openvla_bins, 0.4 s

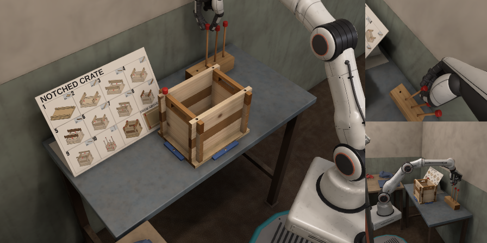R 98 -373 1567, 0 70 71, -87 -36 35, 11, tips 21 49 176, 33 82 178, 9 81 178, -14 58 85, -30 58 77. Base. Camera 1925, 0 -69 -72

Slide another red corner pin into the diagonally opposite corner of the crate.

140 111 63 130 116 117 0 128 129 128 128 128 128 127 127 128 127 129 125 128 129 126 128 128 128
